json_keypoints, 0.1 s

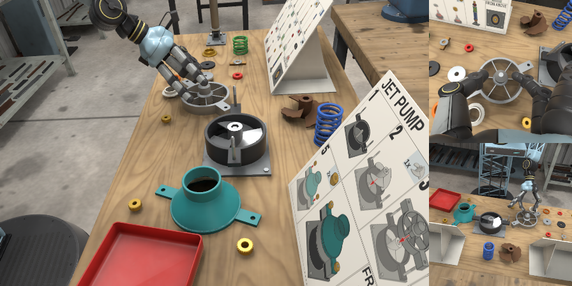R 772 174 104, 72 1 -70, 2 -100 0, 48, tips 0 -37 176, 30 125 157, 0 34 178, -30 124 157. Base. Camera 775 -712 536, 2 78 -62, 99 -10 -9
{"arm": {"points": [685.4, 172.1, 187.5, 770.9, 207.8, 104.0, 772.1, 139.6, 104.0], "thumb": [0.0, -37.3, 175.6], "index": [30.3, 124.6, 157.1], "middle": [0.0, 34.3, 178.3], "ring": [-30.3, 124.2, 157.3]}, "base": [0.0, 0.0, 0.000]}

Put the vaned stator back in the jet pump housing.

{"arm": {"points": [691.1, 171.5, 171.5, 776.5, 207.2, 87.9, 777.8, 139.0, 87.8], "thumb": [0.0, -37.1, 175.6], "index": [30.3, 123.8, 157.0], "middle": [0.0, 34.4, 178.3], "ring": [-30.3, 124.2, 157.4]}}
